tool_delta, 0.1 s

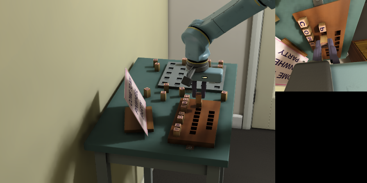R 164 623 1157, -1 100 0, 97 1 -24, 16. Camera 1516, -2 47 89, 100 4 0

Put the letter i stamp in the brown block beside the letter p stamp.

R501500508500500500490
